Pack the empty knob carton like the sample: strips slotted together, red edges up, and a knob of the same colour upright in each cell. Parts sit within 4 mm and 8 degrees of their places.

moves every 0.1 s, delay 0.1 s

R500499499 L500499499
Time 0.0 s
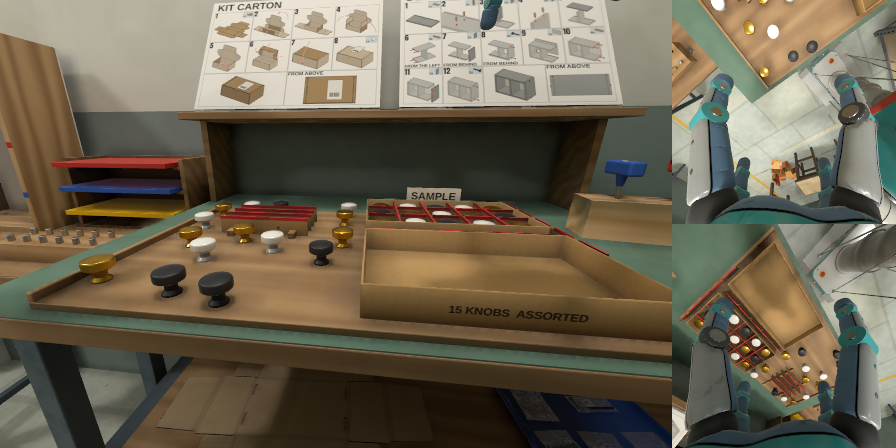C516 R540470322501600500400501495126t500427623i572500623m500572623r428500623e598426281 L434460312500600499600500506126t500573623i573500623m500427623r427500623e389419258 E497517

R500496499 L500496499e498502502
R500490499e501497502 L500491498e495503507
R500483498e502492503 L500483498e493500509
R500478498e501486502 L500477498e495495509
R500473499e499483501 L500473499e497493509
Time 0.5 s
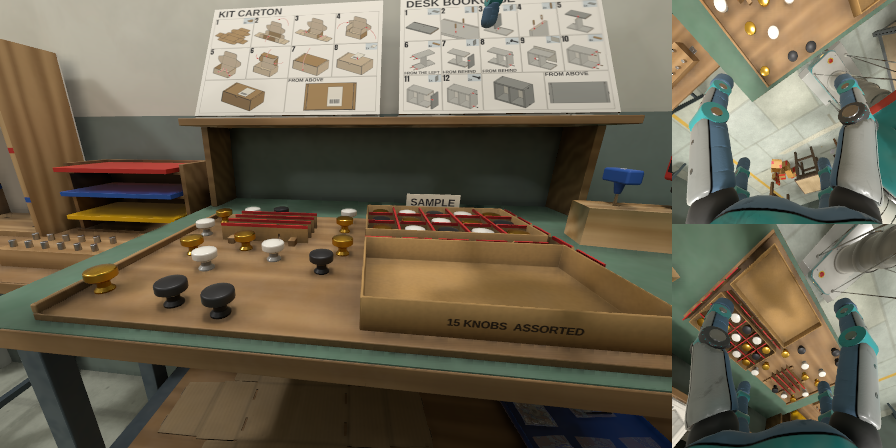C518 R542469320500600500400500497126t500427623i572500623m500572623r428500623e599429278 L435459312500600499600500504126t500573623i573500623m500427623r427500623e387424262 E497517

R500472499e499482501 L500473499e499491508
R500476499e500482501 L500476500e499489506
R500478499e500482501 L500478499e499487505
R500477499e500482501 L500477499e499487504
R500478499e500482501 L500478499e499487504
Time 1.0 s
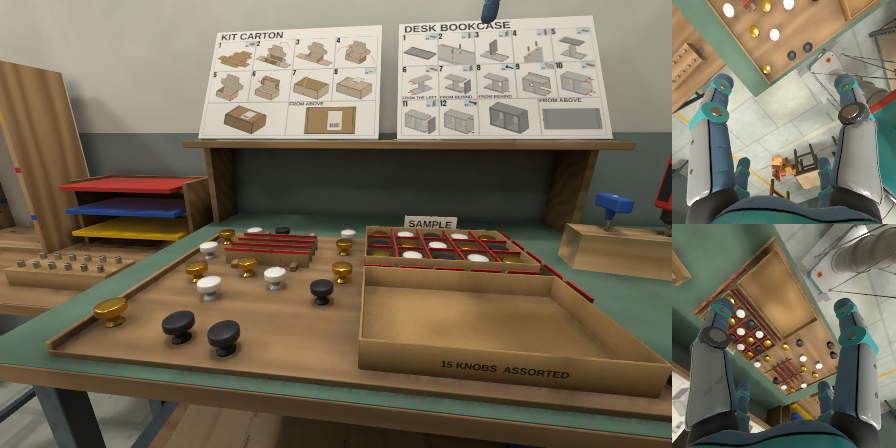C518 R540466323500600500400500496126t500427623i572500623m500572623r428500623e597429282 L433456314500600499600500505126t500573623i573500623m500427623r427500623e385429266 E497517

R500478500e500482501 L500478499e499487505
R500477500e500482501 L501477499e500488505
R500479499e500483501 L500478499e500489506
R500482499e501485502 L500482500e499491506
R500487499e502488503 L500488500e498494506
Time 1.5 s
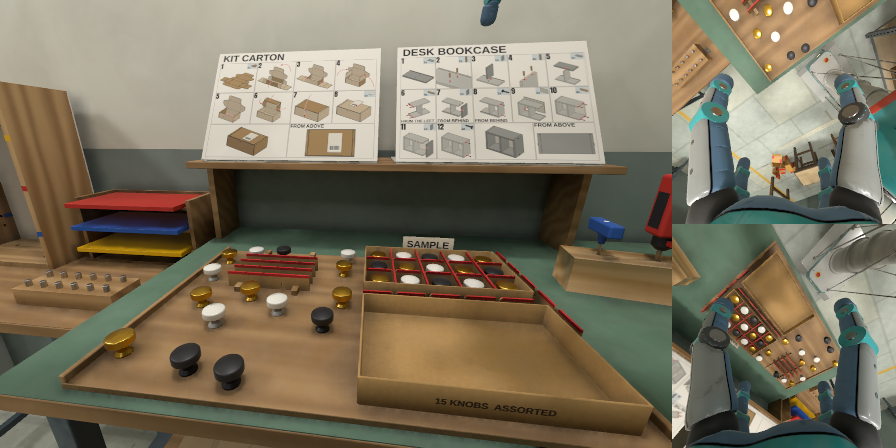C518 R545472326500600500400500495126t500427623i572500623m500572623r428500623e603437286 L439462316500600499600500506126t500573623i573500623m500427623r427500623e391439271 E497517

Re502496502 Le498501505
L500498499
hold
hold
hold
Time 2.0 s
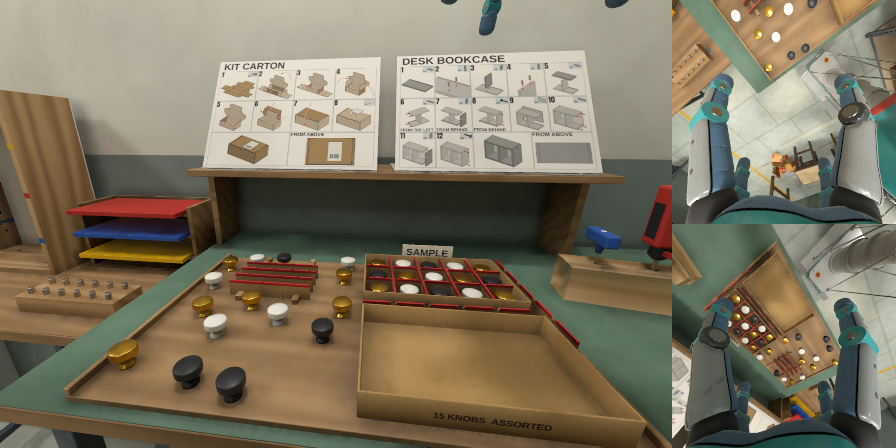C517 R544473321501600500400501496126t500427623i572500623m500572623r428500623e602437282 L438463312500600499600501505126t500573623i573500623m500427623r427500623e390440269 E497517

E498500
E483497
E455492
E421486
E390481
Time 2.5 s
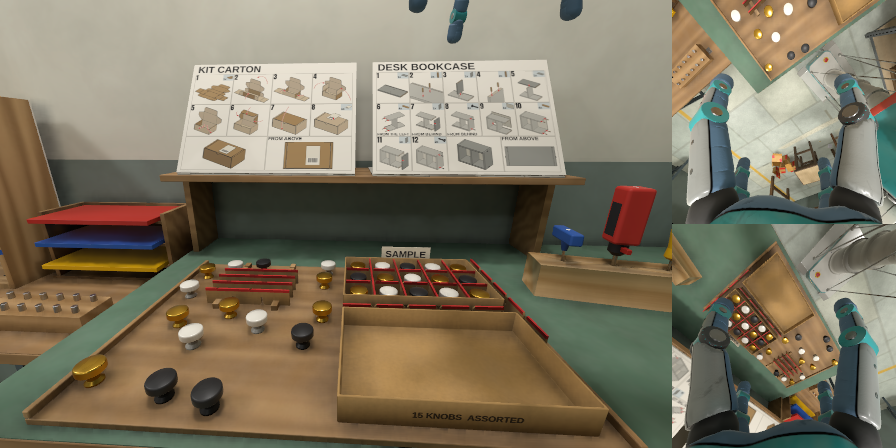C517 R538473324501600500401501489126t500427623i572500623m500572623r428500623e598437288 L432463308500600499599500512126t500573623i573500623m500427623r427500623e387441262 E491516

E370478
E364477
E374479
E396482
E430488
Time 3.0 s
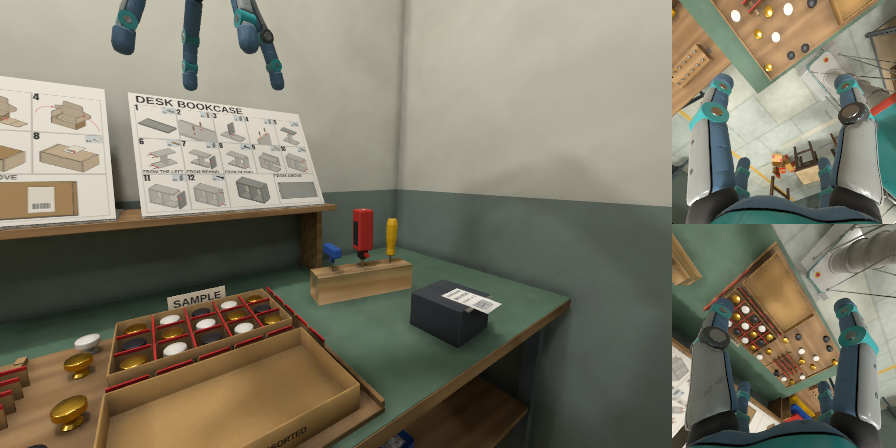C510 R470476326501600500426501432126t500427623i572500623m500572623r428500623e539439333 L394465251500600499573500568126t500573623i573500623m500427623r427500623e385443187 E452510

hold
hold
hold
hold
hold
hold
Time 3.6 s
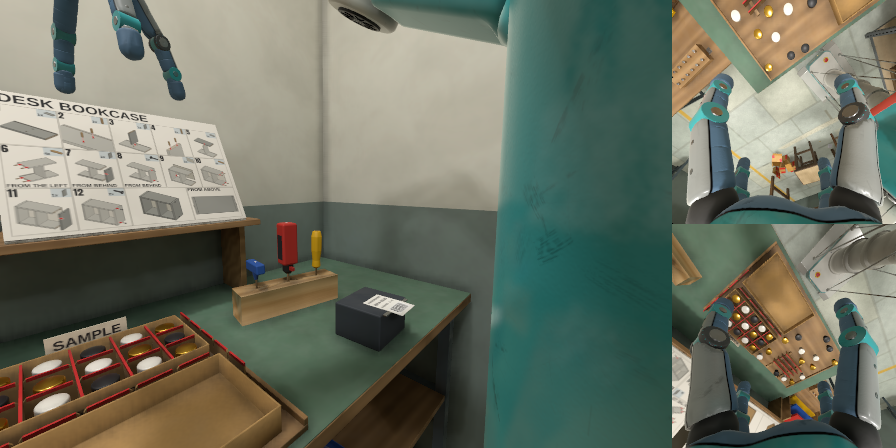C508 R444476315501600500446501416126t500427623i572500623m500572623r428500623e510440339 L390466222500600499553500585126t500573623i573500623m500427623r427500623e397444158 E442508

R500498498
R495498490e494495493
R488499479e488490486
R481498468e478490480
R477498460
R474499456
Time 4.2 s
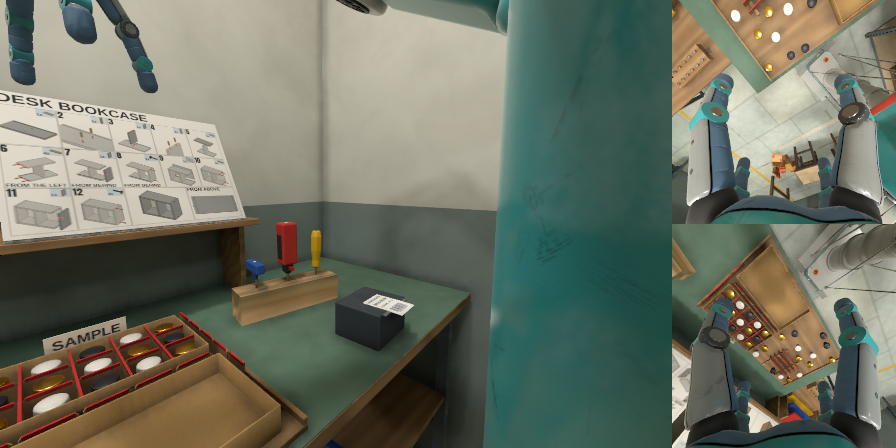C508 R439476307501600500446501416126t500427623i572500623m500572623r428500623e504436333 L390466222500600499553500585126t500573623i573500623m500427623r427500623e397443158 E442508

R472499454
R472498453
R473498453
R475498457
R478499462
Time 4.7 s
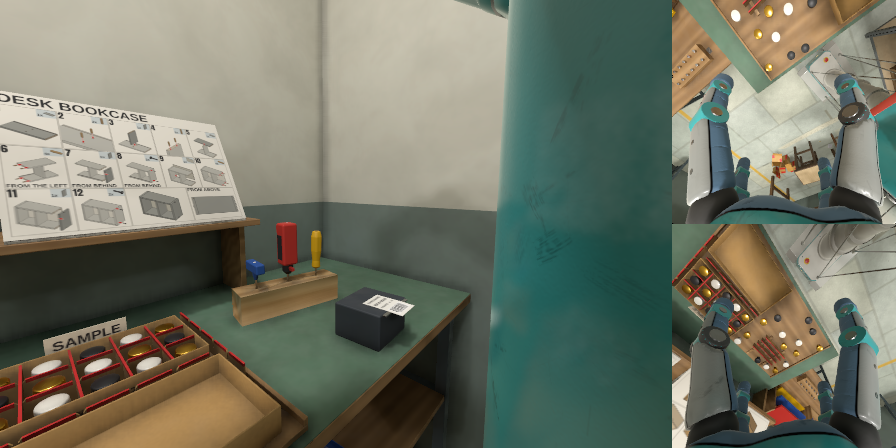C508 R423476282501600501446501416126t500427623i572500623m500572623r428500623e486436315 L390466222500600499553501585126t500573623i573500623m500427623r427500623e397444158 E442508

R483499471
R488499480
R495499490
hold
R501498500
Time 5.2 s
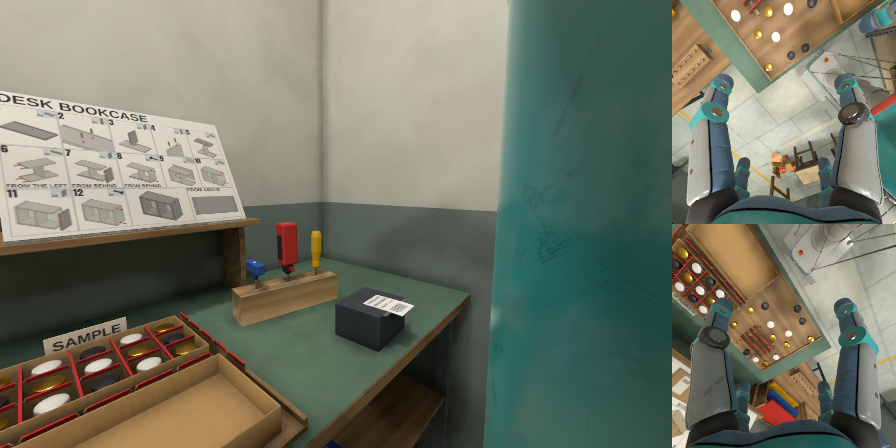C508 R415476268501600501446501416126t500427623i572500623m500572623r428500623e478437300 L390466222500600499553500585126t500573623i573500623m500427623r427500623e397444158 E442508

hold
hold
B501500494
B502500485
B503500472
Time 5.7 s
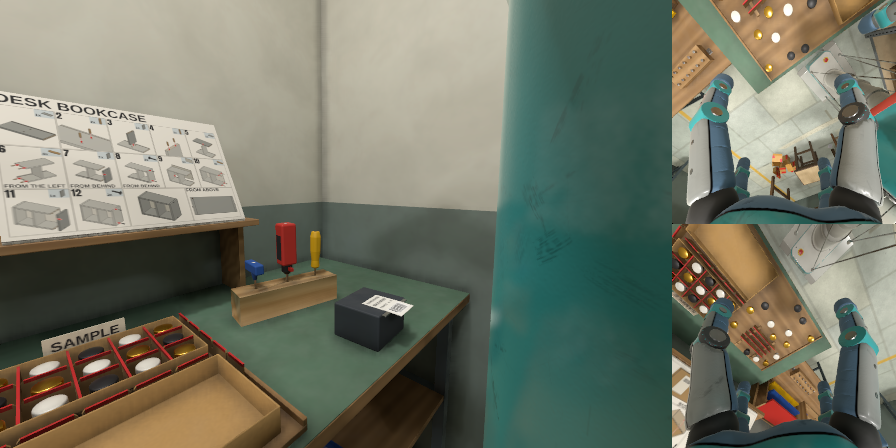C508 R415476269500600501445501416126t500427623i572500623m500572623r428500623e478437300 L390466223500600499554500584126t500573623i573500623m500427623r427500623e397444158 E442508

B504499461
R501499501 L501499501 B506498452
B507496445
R500500502 L499500502 B508495439
R501499501 B509493435
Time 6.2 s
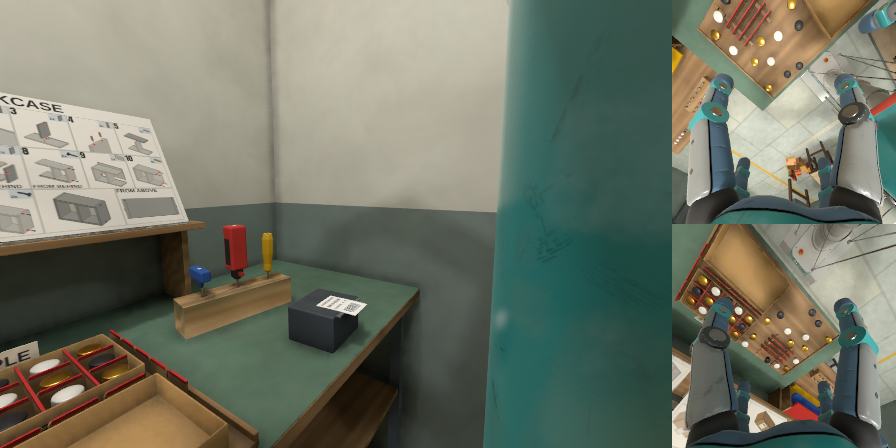C509 R418476272500600501445501417126t500427623i572500623m500572623r428500623e479437302 L393465226500600499554500584126t500573623i573500623m500427623r427500623e401443158 E442508

B510490435
B510487436
L500499501 B510485436
B510482438
B510479441
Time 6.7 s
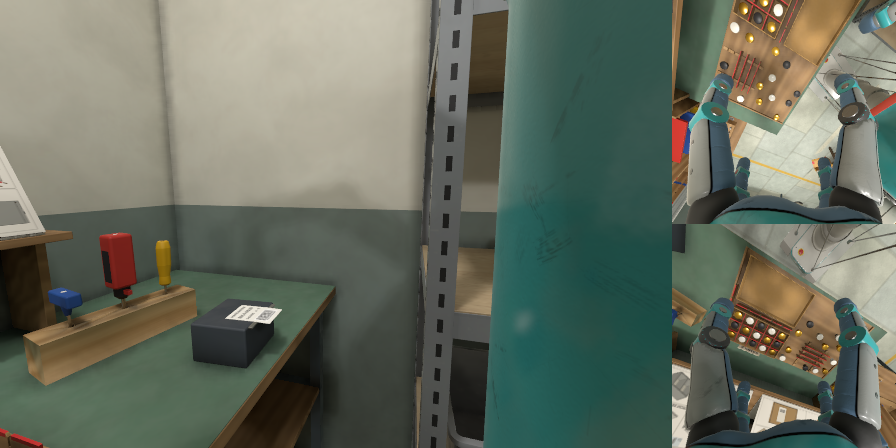C508 R418477276500600500444500417126t500427623i572500623m500572623r428500623e480438305 L393467231500600499555500583126t500573623i573500623m500427623r427500623e401445163 E442508

B510476447
B511474453
B512472459
B511470469
B509468479
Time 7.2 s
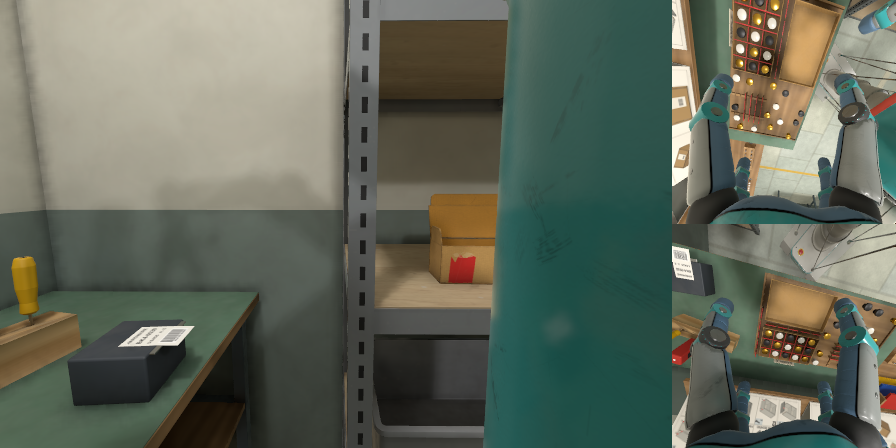C508 R419476270500600500445500416126t500427623i572500623m500572623r428500623e482437300 L394466225500600499554501584126t500573623i573500623m500427623r427500623e402444158 E442508

L501498498 B508467491
L502498497 B506465500
R502498498 B504464507
hold
hold
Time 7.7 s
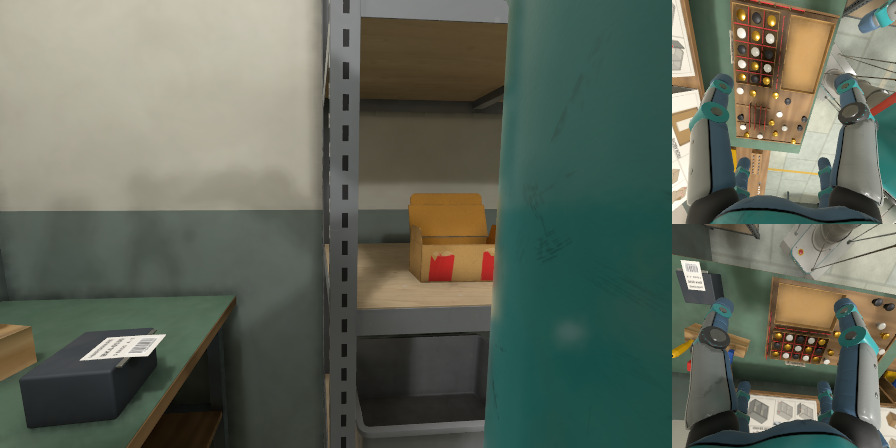C508 R417476270500600500447500415126t500427623i572500623m500572623r428500623e480437302 L393466223500600499552501585126t500573623i573500623m500427623r427500623e401444159 E442508

R501498499
hold
hold
hold
B500500500 E501500
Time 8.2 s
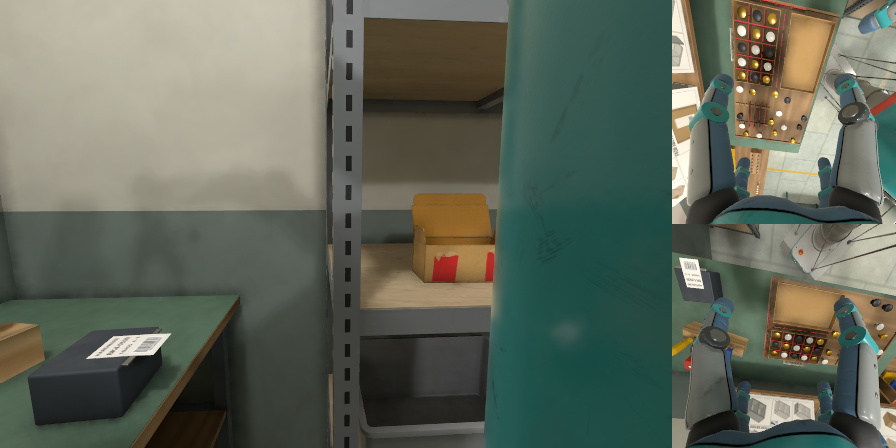C508 R417476270500600500447500415126t500427623i572500623m500572623r428500623e480437302 L393466223500600499552500585126t500573623i573500623m500427623r427500623e400444159 E442508

E510503
E531508
E559515
E589522
E616529
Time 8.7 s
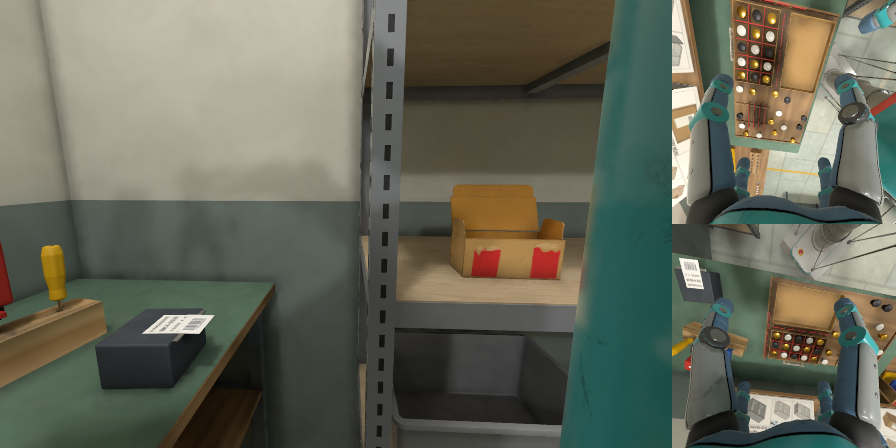C509 R422475281500600500438501422126t500427623i572500623m500572623r428500623e488436306 L393465237500600499561500579126t500573623i573500623m500427623r427500623e393443173 E451510

E638535
E654539
E662541
E661541
E653539
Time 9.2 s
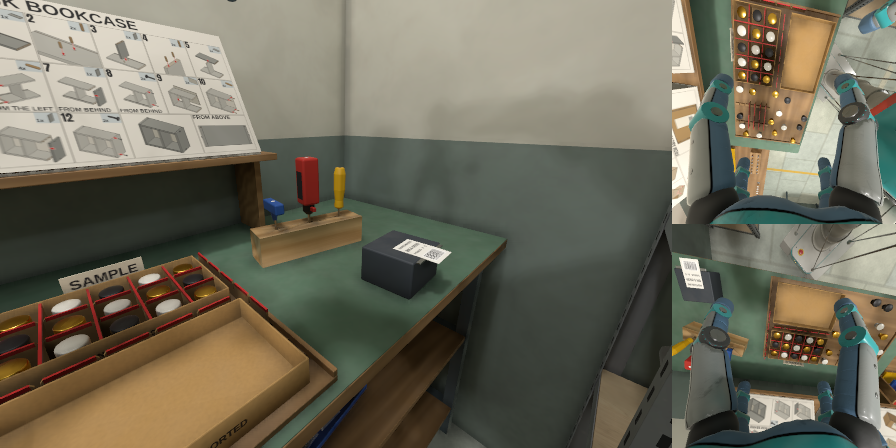C520 R477469318501600500401501484126t500427623i572500623m500572623r428500623e543430292 L426459305500600499598500517126t500573623i573500623m500427623r427500623e383437257 E496522

E637535
E615529
E587522
E555514
hold
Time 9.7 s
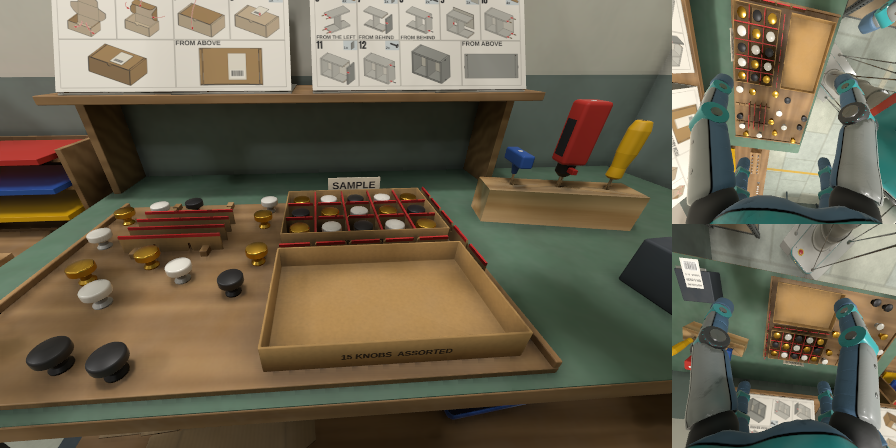C531 R541466311500600500415501553126t500427623i572500623m500572623r428500623e574427248 L495456334499600500586500448126t500573623i573500623m500427623r427500623e431434326 E533531

hold
hold
hold
hold
hold
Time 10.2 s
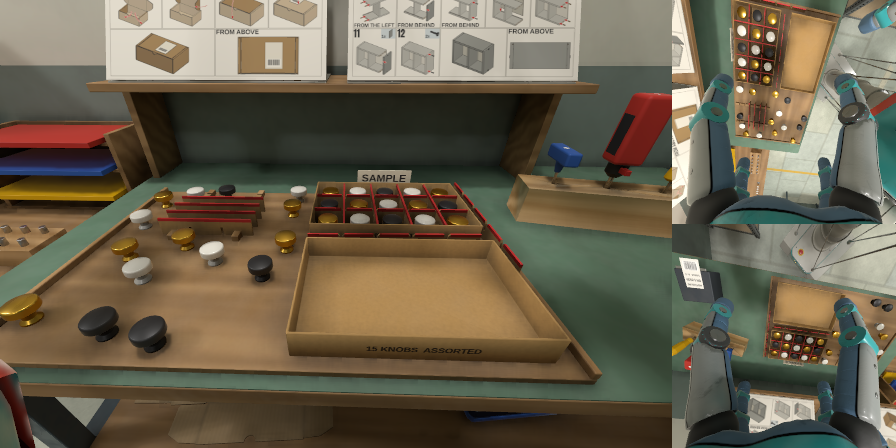C532 R550462304500600500421501562126t500427623i572500623m500572623r428500623e576423238 L506452332499600500580500439126t500573623i573500623m500427623r427500623e442429331 E537532

R503498499500500498500 L500505497t500499500i499500500m500501500r501500500e497498499
R508498499500500495500 L502513494500501500500t500497500i497500500m500503500r503500500e494496498
R511498498500500493500 L503521492t500494502i491500503m500509503r509500503e492496498
R513498498500500492500 L504528490500502500500t500497500i497500500m500503500r503500500e494501501
R515497498500500491500 L505535489500503500500t500494502i491500503m500509503r509500503e497510505
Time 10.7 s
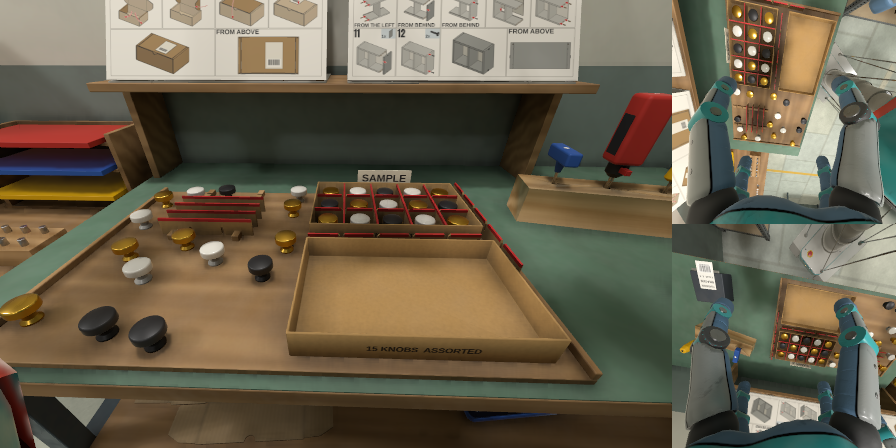C532 R554461303508600500421507561126t500427623i572500623m500572623r428500623e575422237 L508459330499600500579501439123t500569624i568500624m500432624r432500624e440428330 E537532

R516496499499500490500 L506541488500503499500t500485503i477500503m500523503r523500503e500515507
R516496499499500490500e494494498 L507542487500503499500t500498499i499500499m500501499r501500499e502516507
R516495499500500490500e493490496 L507542486500503500500t500501498i504500497m500496497r496500497e504516507
R517494498500500490500 L507542485500503500500t500504497i508500496m500492496r492500496e506515506
R516493498500500490500 L507543486500503499500t500499499i499500499m500501499r501500499
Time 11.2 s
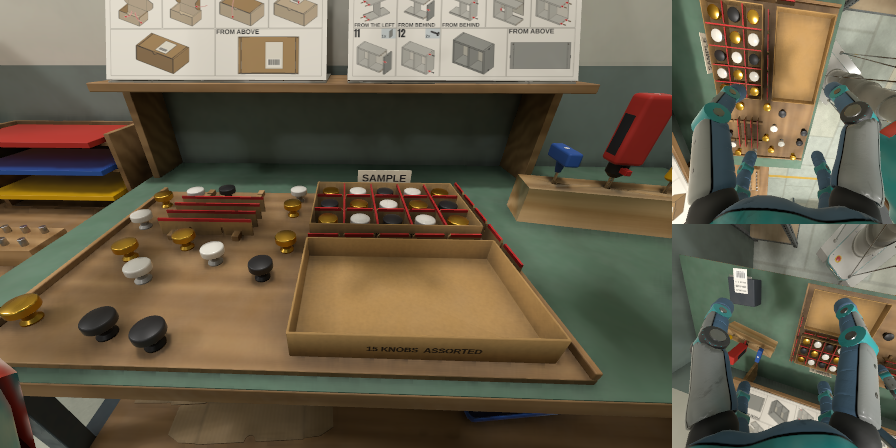C532 R564460303526596499424522561126t500427623i572500623m500572623r428500623e573419236 L511482323499600500575501434111t500563624i561500625m500439625r439500625e440435333 E537532

R514494499500500491500 L506543487500503499500t500483501i475500501m500524501r525500501
R513494499500500491500 L506543486500503500500t500494500i496500500m500504500r504500500
R511494498500500492500 L507542486500504500500
R508494498500500494500 L507542486500504500500t500494499i494500499m500506499r506500499
R504496499 L507542487500503499500t500502500i502500499m500499499r498500499
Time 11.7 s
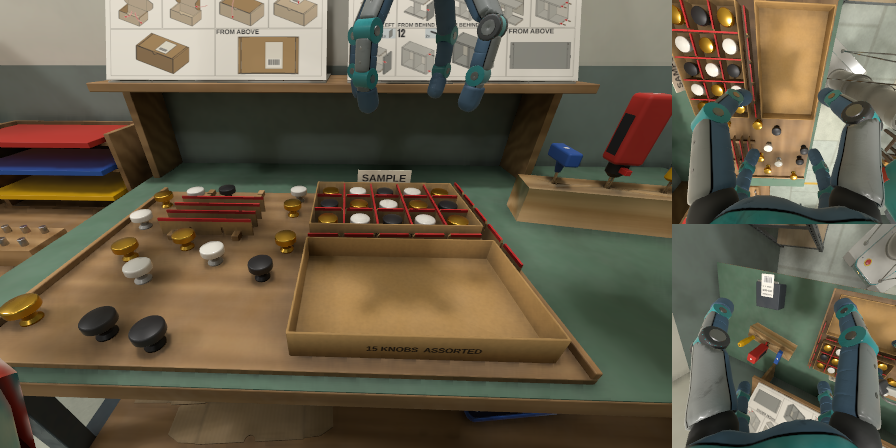C532 R568456305541591499428534560126t500427623i572500623m500572623r428500623e569416238 L512506318499600500572500430096t500555624i554500624m500446624r446500624e442445337 E537532

L506543487500503499500t500498500i496500500m500504500r504500500
L506543486500503500500t500486499i480500497m500520497r520500497
L507542486500503500500t500496499i499500499m500501499r501500499e517521500
L507540487500503499500t500493499i493500499m500507499r507500499
L506538488500502499500t500505500i510500500m500490500r490500500
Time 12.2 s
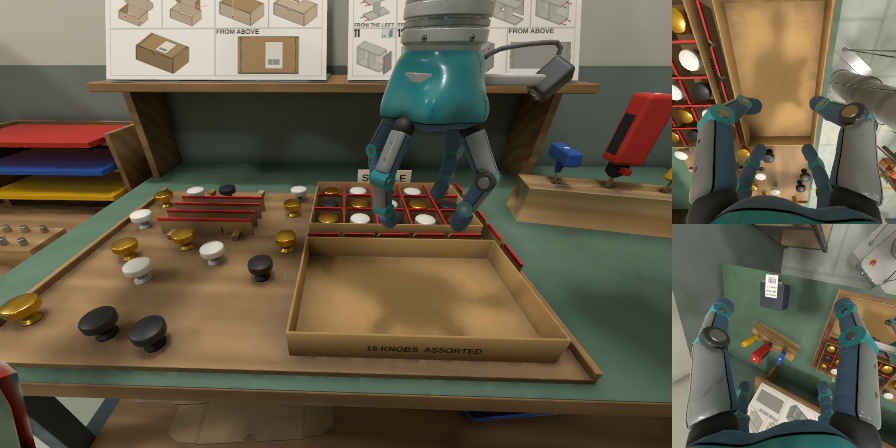C532 R569456305543590499428535560126t500427623i572500623m500572623r428500623e569416238 L515530311500600500567500426074t500545623i542500623m500458623r458500623e451457339 E537532

L504532490500502500500
L503525493t500504500i506500500
L502517496m500497500r497500500
L500510498
L499505499
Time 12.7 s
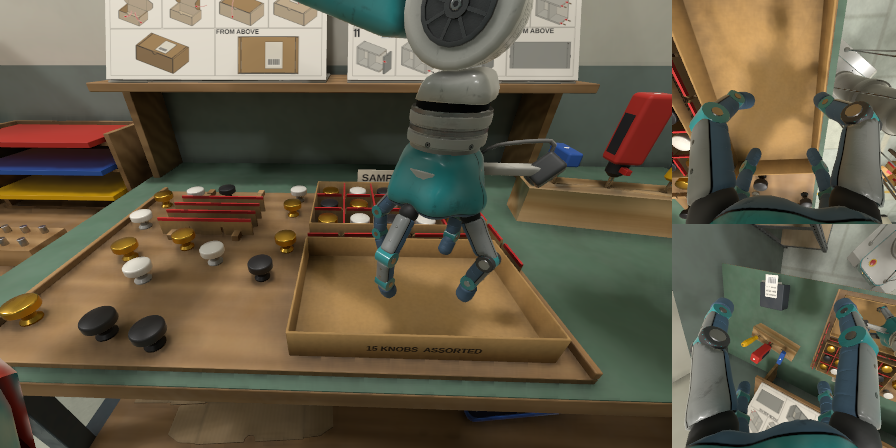C532 R569456305543590499428535560126t500427623i572500623m500572623r428500623e569416238 L517545307500600500566500424085t500549623i549500623m500451623r451500623e457467338 E537532

L500502499
hold
hold
hold
hold
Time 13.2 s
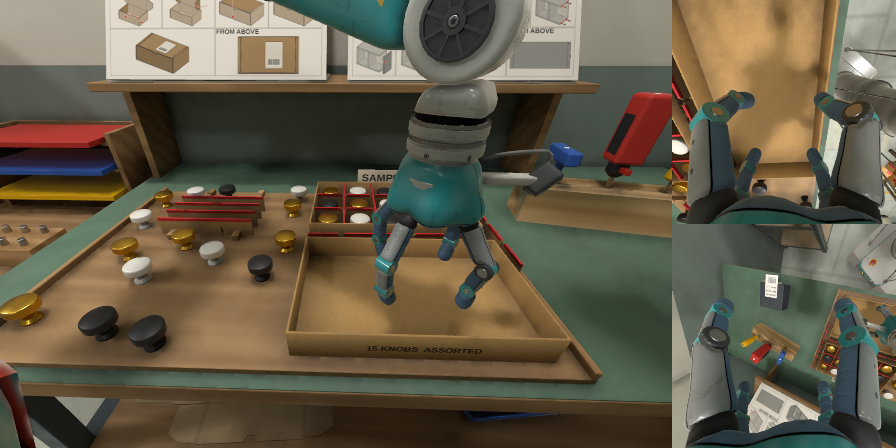C532 R569456305543590499428535560126t500427623i572500623m500572623r428500623e569416238 L517546307500600500566500424086t500550623i549500623m500451623r450500623e457469337 E537532

hold
R499498499 L499497499
hold
R499498498
hold
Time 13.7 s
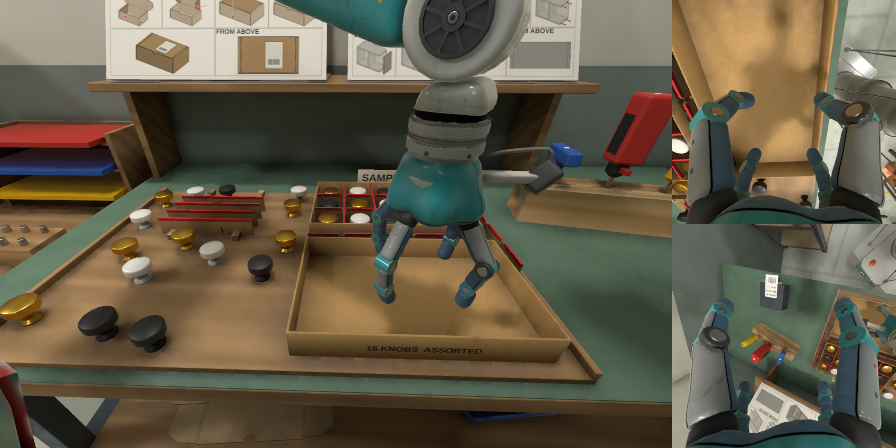C532 R569456305543590499428535560126t500427623i572500623m500572623r428500623e569416238 L517546307500600500566500425086t500550623i549500623m500451623r450500623e457469338 E537532

hold
L499509499t500496500i497500500m500504500r504500500
L499519499t500493500i490500500m500510500r510500500
L499524499t500497500i497500500m500503500r503500500
L500522498t500495500i495500500m500505500r505500500
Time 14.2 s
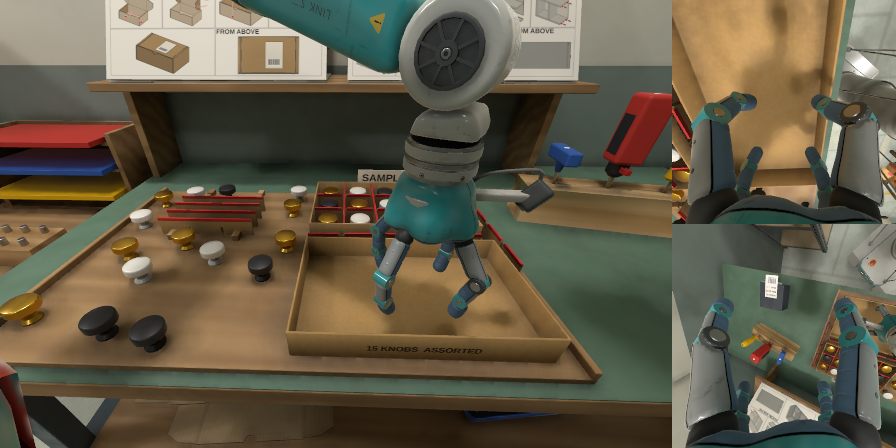C532 R569456305543590499428535560126t500427623i572500623m500572623r428500623e569415237 L517552307500600500566500425076t500545623i544500623m500456623r456500623e457471337 E537532

L499514493t500488498i484500497m500517497r517500497
L499506488t500497500i498500500m500502500r502500500
L499501484
L499499483
L499499484
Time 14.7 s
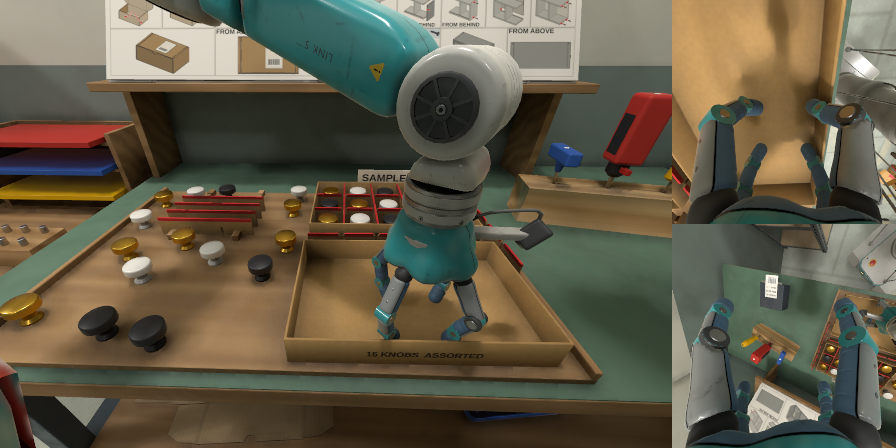C532 R569456305543590499428535560126t500427623i572500623m500572623r428500623e569415237 L517558302500600500566500424066t500540623i539500623m500461623r461500623e460476336 E537532

L499498486
L499494494
L499489500
L499483502
L500479501
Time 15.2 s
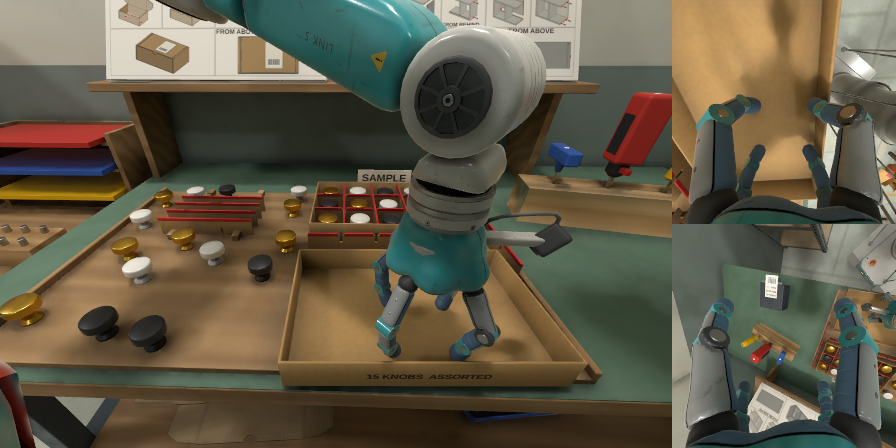C532 R569456305543590499428535560126t500427623i572500623m500572623r428500623e569415238 L517555298500600500565500424069t500541623i541500623m500459623r458500623e461476335 E537532

L500485499
L499494499500501500500
hold
hold
L500495502500495500500t500499500i498500500m500502500r502500500
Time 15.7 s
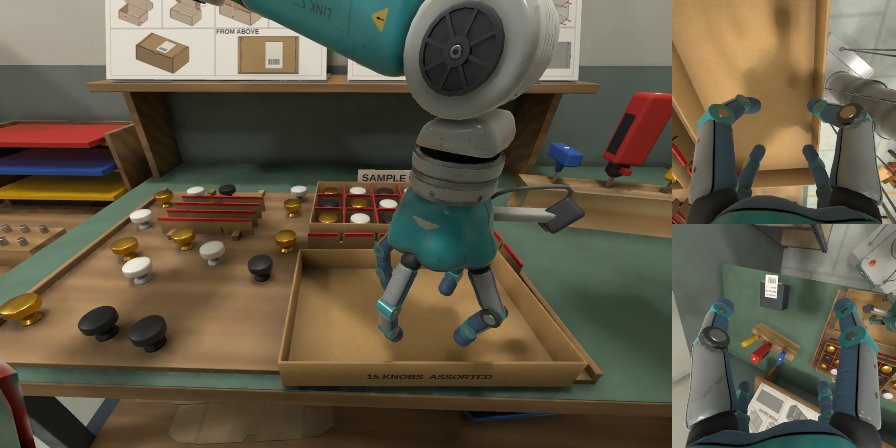C532 R569456305543590499428535560126t500427623i572500623m500572623r428500623e569415237 L517550298500600500565500424069t500541623i541500623m500458623r458500623e461473336 E537532

L500491505500489500500i499500500m500501500r501500500
L500492509500485500500t500495499i493500499m500507499r507500499
L500496511500483500500t500498500i498500500m500502500r502500500
L500497513500482500500t500494500i491500499m500509499r509500499
L500497513500482500500t500500501i500500501m500500501r500500501
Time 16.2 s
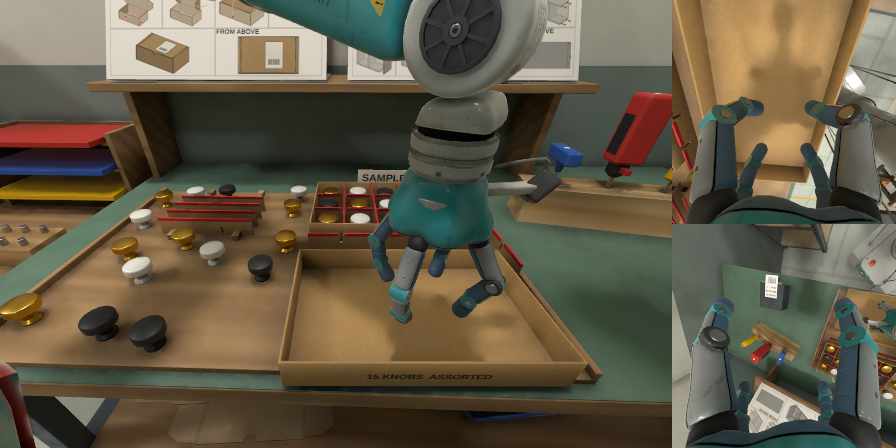C532 R569456305543590499428535560126t500427623i572500623m500572623r428500623e569415238 L517548302500600500581500442062t500538623i537500623m500462623r462500623e458472337 E537532

L500497513500482500500t500496499i494500499m500506499r506500499e494496502
L500498513500482500500t500500501i501500500m500499500r499500500
L500497514500482500500t500499500i501500500m500499500
L499497514500482500500i500500501m500500501r500500501
L499498513500482500500t500499500i501500501m500500501r500500501
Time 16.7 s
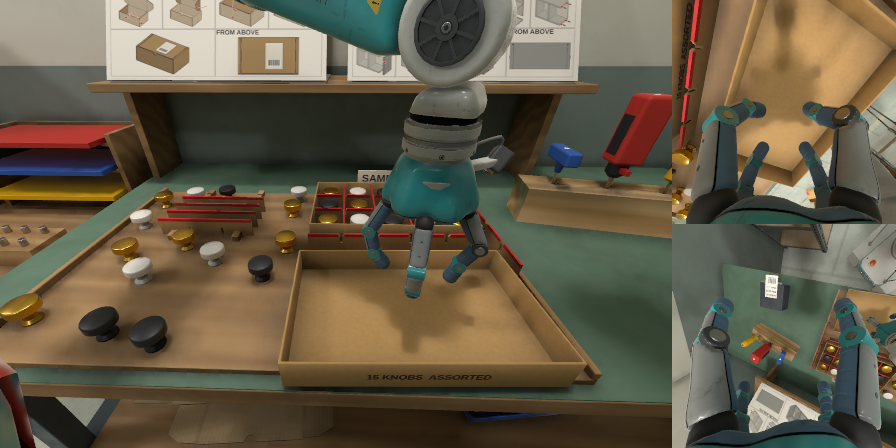C532 R572456302543590498429535561126t500427623i572500623m500572623r428500623e572416235 L521547308500600500596500471057t500536623i535500623m500465623r465500623e459471337 E537532

L500498513500482500500
L500497513500482500500t500495499i494500499m500506499r506500499
L500497513500482500500t500499500i499500500m500501500r502500500
L500498513500482500500t500496499i493500498m500507498r507500498
L500498513500482500500t500501500i499500500m500501500r501500500
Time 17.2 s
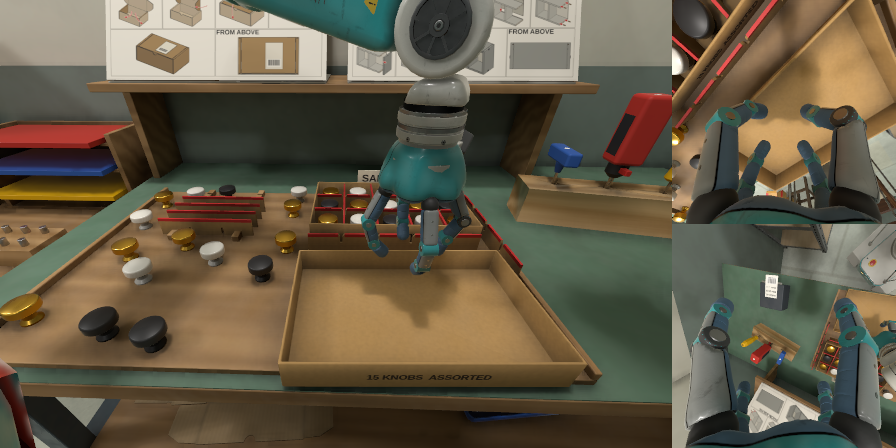C532 R572456302543590498429535561126t500427623i572500623m500572623r428500623e572416235 L521547316500600500600500506051t500533623i532500623m500468623r468500623e456472338 E537532

L500497513501482500500t500496500i494500499m500506499r506500499
L500497513501482500500t500501501i501500501m500499501r499500501
L500497514500482500500t500496499i495500499m500505499r505500499
L500498514500482500500t500499500i501500500m500498500r498500500
L500498513500482500500t500499500i501500500r498500500
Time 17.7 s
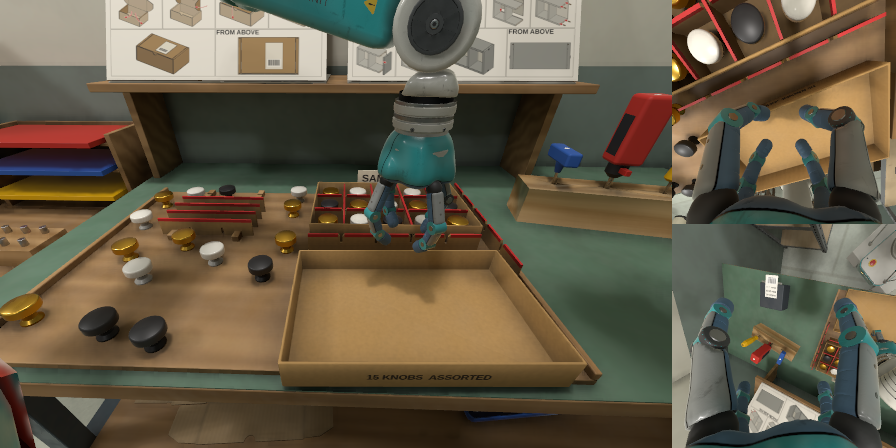C532 R572456302543590498429535561126t500427623i572500623m500572623r428500623e572416235 L521546324500600500592500539044t500530623i528500623m500472623r472500623e454472338 E537532

L500498513500482500500m500497501
L499499515500483500500
L499500515500484499500
L500503511500489499500
L500505506500494500500
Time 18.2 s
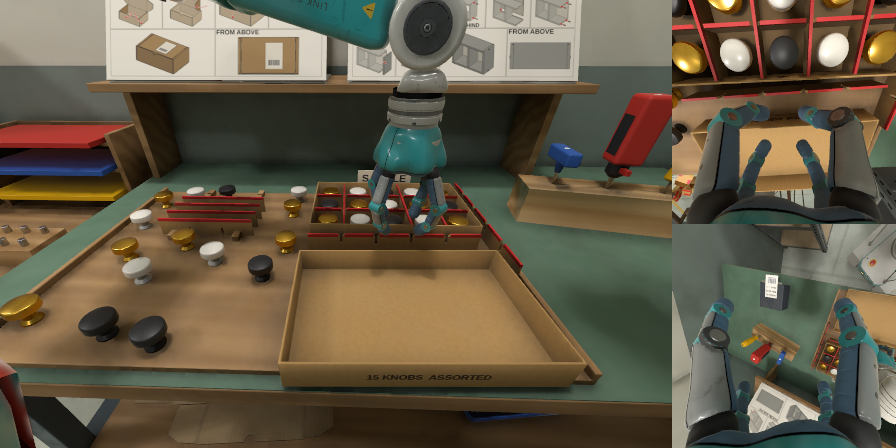C532 R572456302543590498429535561126t500427623i572500623m500572623r428500623e572416235 L521547332500600500575500566047t500530623i530500623m500469623r470500623e452472338 E537532

L500504502
L500502500
hold
hold
hold
L499506503500499500500
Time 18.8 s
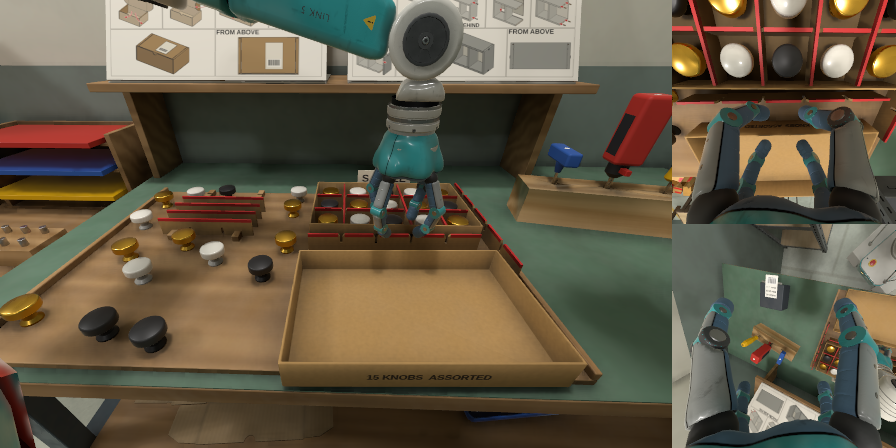C532 R572456302543590498429535561126t500427623i572500623m500572623r428500623e572416235 L521549333500600500573500568047t500530623i530500623m500469623r470500623e453474338 E537532

L499514506
L499515505500499500500
L500511503
L500507503
R499498499 L499503505
